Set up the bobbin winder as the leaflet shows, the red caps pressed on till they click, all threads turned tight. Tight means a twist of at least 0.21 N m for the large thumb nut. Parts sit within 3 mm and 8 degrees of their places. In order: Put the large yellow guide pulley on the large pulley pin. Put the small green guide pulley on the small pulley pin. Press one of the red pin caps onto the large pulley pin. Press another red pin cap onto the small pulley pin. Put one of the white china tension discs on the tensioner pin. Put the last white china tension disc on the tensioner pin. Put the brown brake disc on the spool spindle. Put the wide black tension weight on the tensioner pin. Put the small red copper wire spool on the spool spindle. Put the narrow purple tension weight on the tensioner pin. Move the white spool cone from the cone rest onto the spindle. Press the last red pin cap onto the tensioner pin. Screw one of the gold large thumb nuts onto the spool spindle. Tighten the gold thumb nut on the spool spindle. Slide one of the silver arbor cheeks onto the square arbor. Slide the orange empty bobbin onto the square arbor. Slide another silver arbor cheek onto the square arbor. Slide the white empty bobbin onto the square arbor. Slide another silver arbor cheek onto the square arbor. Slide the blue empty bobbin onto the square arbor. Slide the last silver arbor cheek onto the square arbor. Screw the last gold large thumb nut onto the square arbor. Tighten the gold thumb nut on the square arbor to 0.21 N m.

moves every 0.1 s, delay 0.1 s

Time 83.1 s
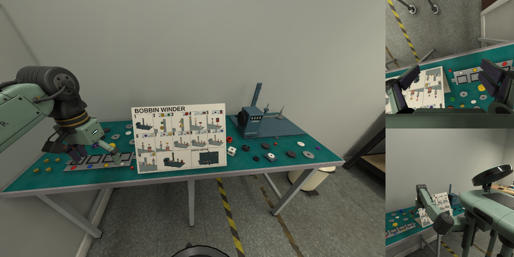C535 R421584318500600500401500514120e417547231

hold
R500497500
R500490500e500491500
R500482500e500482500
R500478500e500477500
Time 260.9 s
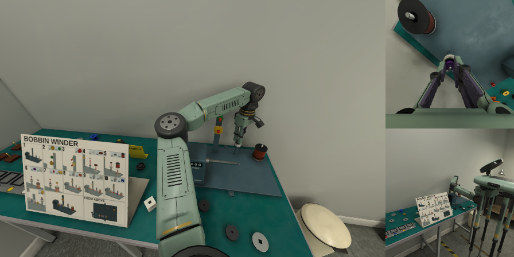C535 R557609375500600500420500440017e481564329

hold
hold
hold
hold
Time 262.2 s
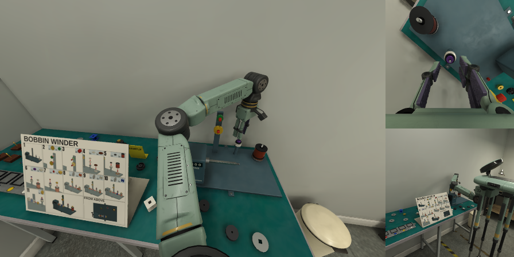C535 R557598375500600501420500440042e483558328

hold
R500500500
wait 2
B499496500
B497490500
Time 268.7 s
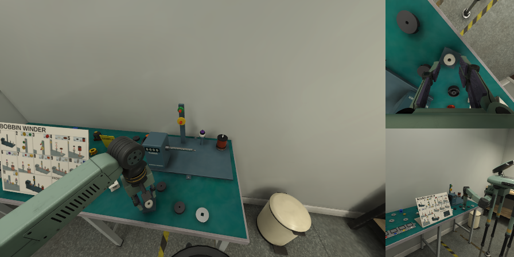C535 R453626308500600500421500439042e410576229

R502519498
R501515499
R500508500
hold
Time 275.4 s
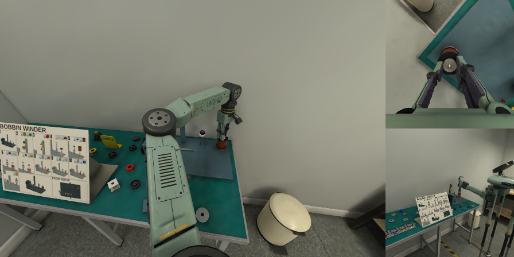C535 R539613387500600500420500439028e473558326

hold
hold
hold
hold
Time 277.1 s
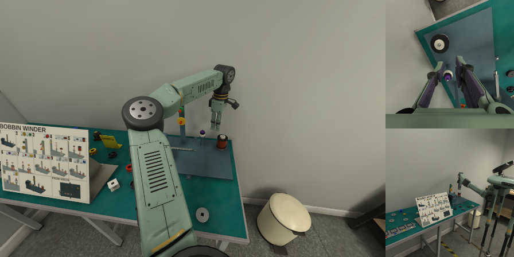C535 R527594384500600501456501410026e466546319

R487492496499485500500e490505498
R490495498499489500500e493503498
R494497499500494500500e497499498
hold
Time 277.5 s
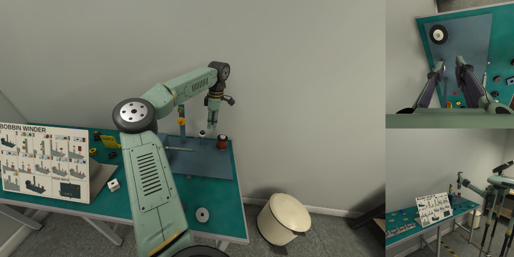C535 R522591382500600500475500403026e462547317

hold
R500500500
hold
B499503500
B494510500
B487519500
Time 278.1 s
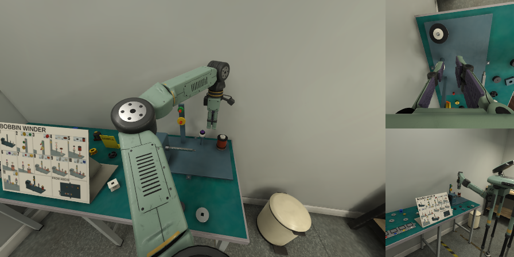C535 R521591382500600501475501403026e460546316

R498499499500499500500 B481528500
B478533500
R499500500500500500500 B478534500
R500500500 B480530500
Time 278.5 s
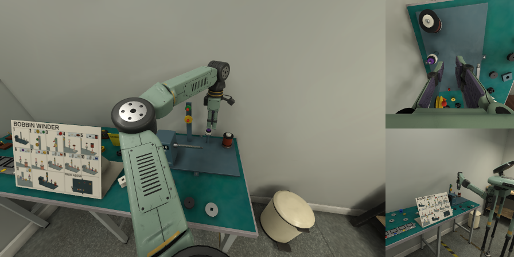C535 R521591382500600500476500403026e462546316

B485524500
B491514500
hold
hold
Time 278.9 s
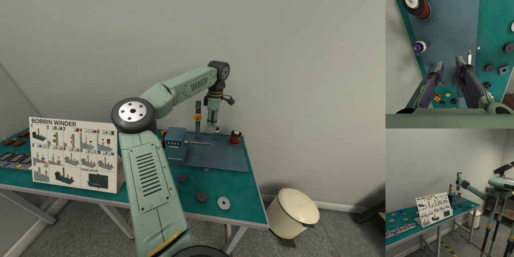C535 R521591382500600501476501403026e462546316

hold
hold
hold
hold
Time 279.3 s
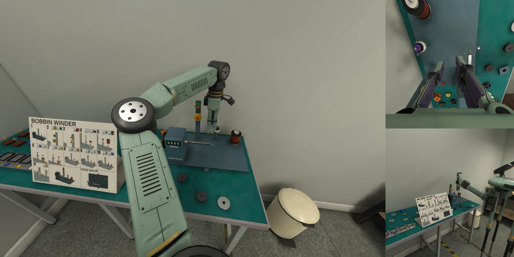C535 R521591382500600500476500403026e462546316

hold
R497498499500497500500
R494497498500493500500
R489494497500488500500
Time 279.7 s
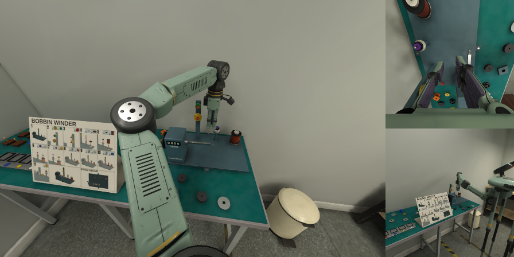C535 R521590382500600500478500402026e461546316

R486492496500485500500
R484491495500482500500
R484491495500482500500e490498493
R483491496500481500500e489503495
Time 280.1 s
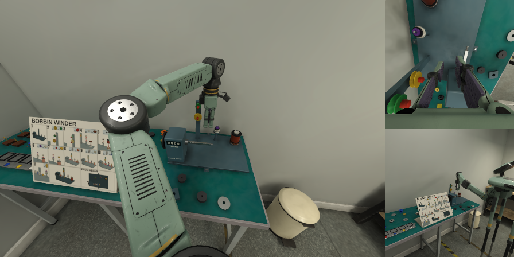C535 R515587380500600501501501400026e458543313

R482492497499481500500e490502495
R483493498499481500500e492497493
R483493499500481500500e493495492
R483495501500481500500
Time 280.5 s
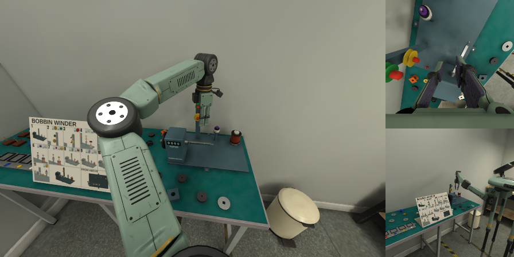C535 R508584379500600500528500404026e454544310

R483496503500481500500
R484497506500481500500
R484498507500481500500
R483500509500480500500
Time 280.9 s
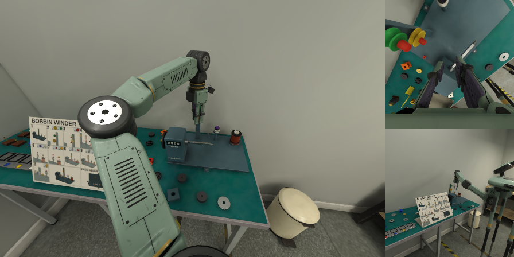C535 R500582381500600500556500417026e452541308

R484501511500480500500
R484503512500481500500
R485504513500482500500
R484506514500481500500
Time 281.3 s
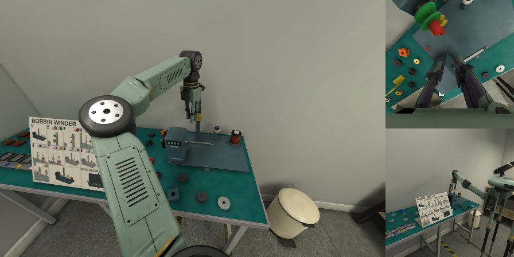C535 R493583386500600500576500435026e452542308

R485508514500481501500
R485511513500481501500
R485514513501481500500
R485516514501480500500
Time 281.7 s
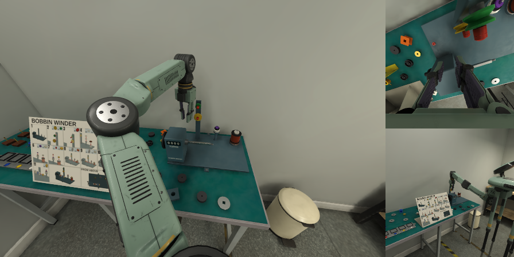C535 R487587392500600500591500459026e453544310

R486518514500481500500
R487520514500481500500
R486523514500481500500
R486524514501481500500
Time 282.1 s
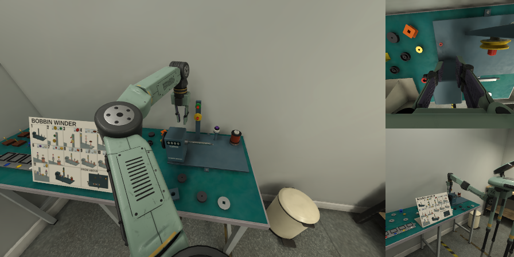C535 R482594397500600499598500482026e454547312

R487526514501481500500
R487531513500481501500
R487538513500482501500
R491543510501486500500
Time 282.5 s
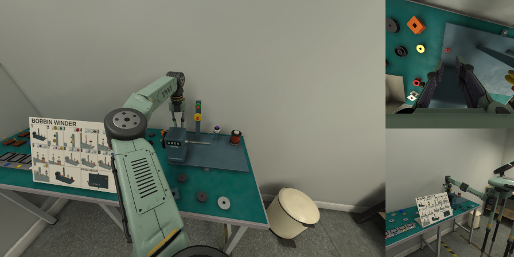C535 R476609403500600499599500513026e454555316

R494543506501491500500
R497535503
R499523501500499500500
R500511500
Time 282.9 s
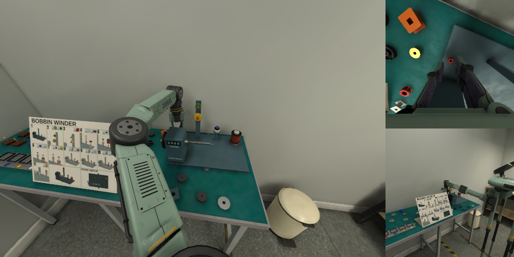C535 R474623405500600500598500521026e452561317

hold
hold
hold
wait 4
R501505501
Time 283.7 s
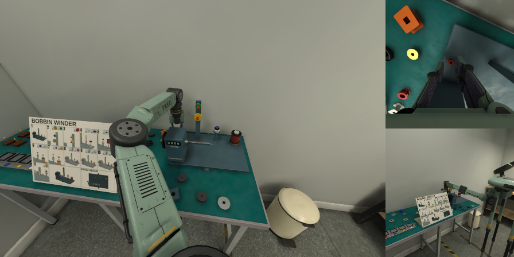C535 R474624405500600500598500521026e452561317

R502510502500499500500
R502514502
R502515501
R501513500
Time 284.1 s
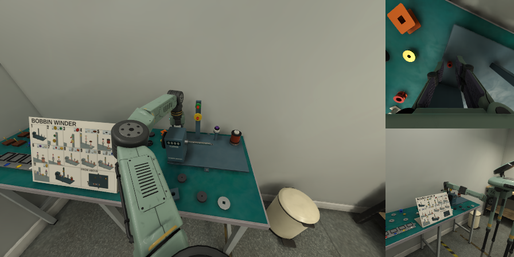C535 R475629405500600500598500522026e452564318

R500509500
R500504500
hold
R500500500
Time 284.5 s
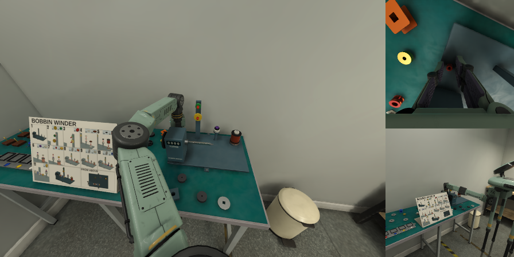C535 R475631405500600500598500522026e452565318

R499500501500500500474
hold
R500500500
hold
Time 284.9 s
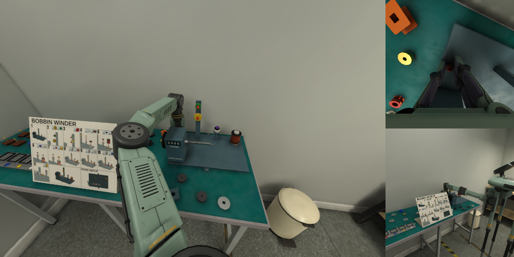C535 R475631405500600500598500522013e452565318

hold
hold
hold
hold
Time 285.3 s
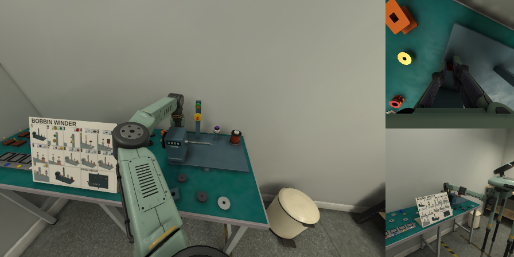C535 R475631405500600500598500522012e452565318

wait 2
R500491500
R500480500
R500465500
R501456499
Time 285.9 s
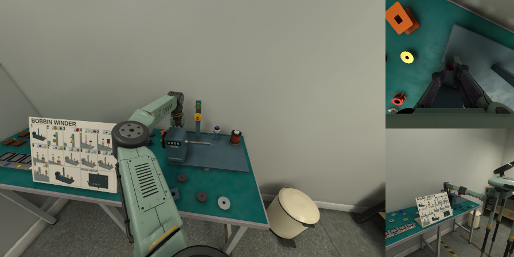C535 R475626405500600500598500522012e453562318

R503448498502500500500
R506448494503501501500
R512452486507502502500
R519457478512503503500e475479473
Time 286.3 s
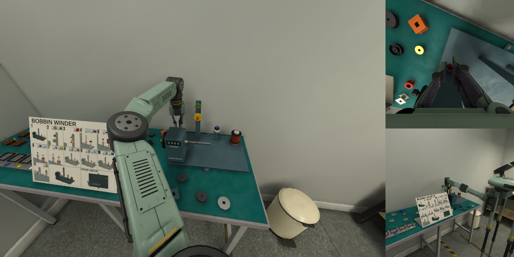C535 R476608404500600503598500521012e454554315

R526463472516503504500e465492469
R530470471517503503500e467505474
R534476471518503503500e473508479
R535483472518502503500e480512486
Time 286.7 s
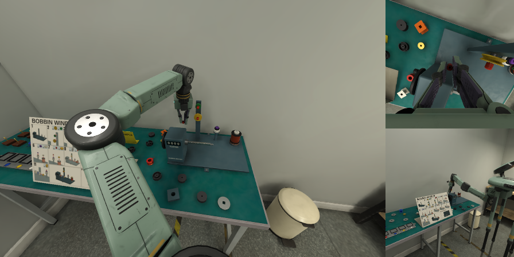C535 R488591392494596527599501517012e440550302

R537492474519501503500e486508490
R537503476518500503500e493501493
R538513478518500503500e497508501
R538518480518499503500e502514510
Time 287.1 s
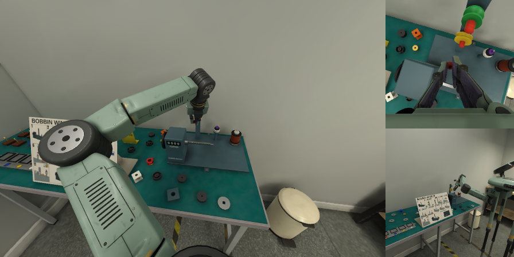C535 R503588382490585552599502516010e436552299

R539520481519499503500e509510515
R541521481519499503500
R541521483519499503500
R541520485519498502500
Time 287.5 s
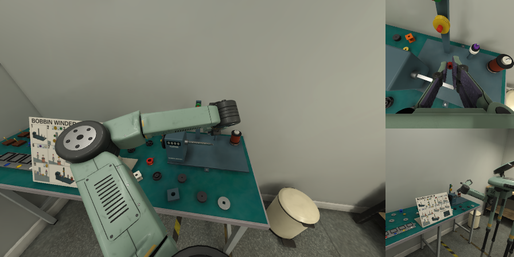C535 R519597374486567573598502518010e442554307

R543520486519499503500
R543521487519499503500
R543523488519499503500e565501535
R539525489517499502500e565508531
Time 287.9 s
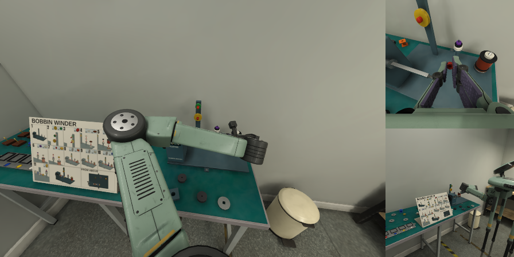C535 R536605368482544588598500520010e464554321

R527531492511499502500e553511523
R513538496505499501500e538509514
R503536499e522508508
R501530500e513511506
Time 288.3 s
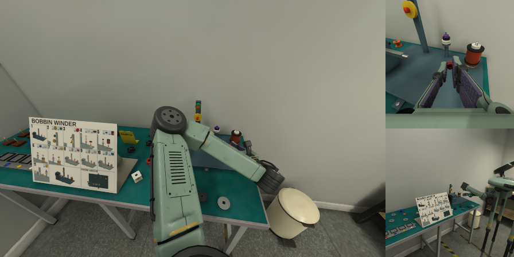C535 R546619365480530593598500521010e482558328

R500524500e510505504
R499518500e512497501
R499513500e511497500
R500510500
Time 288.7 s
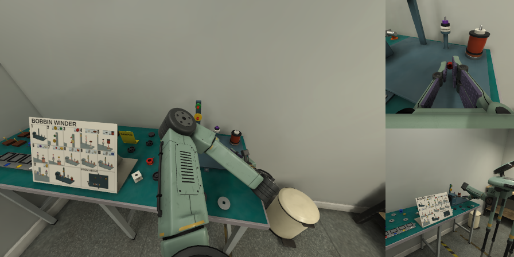C535 R546628365480530593598500521010e486559329

hold
R500502500
hold
hold
R499502500
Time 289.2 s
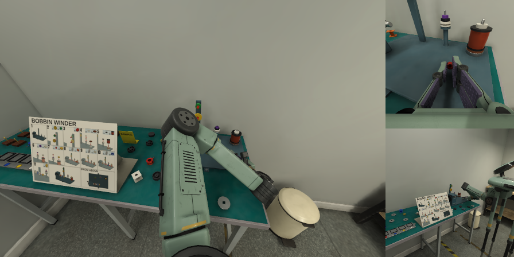C535 R546630365480531593598500521010e487560329

R499503500500500500510
R499503500
hold
hold
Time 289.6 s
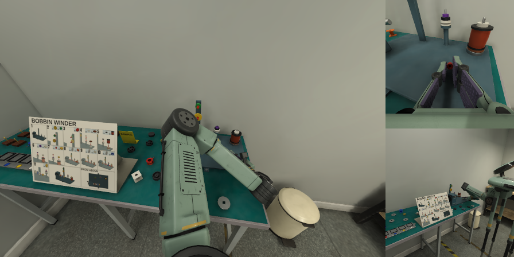C535 R546631365480531593598500521019e487560330

hold
hold
hold
hold
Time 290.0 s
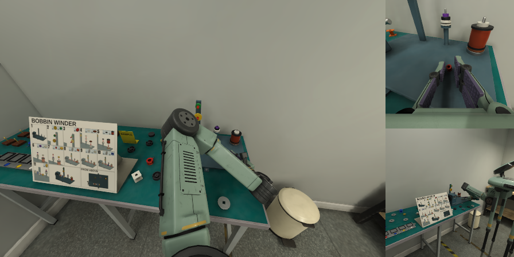C535 R546631365480531593598500521020e487560330

hold
hold
hold
hold
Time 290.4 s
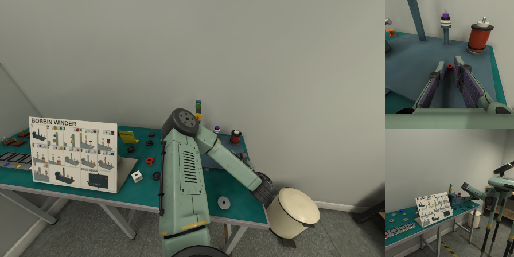C535 R546631365480531593598500521020e487560330

hold
hold
hold
hold
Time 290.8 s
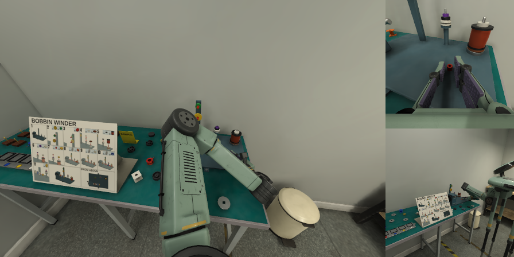C535 R546631365480531593598500521020e487560330

R499498504
R498496508
R498494511
R498495510
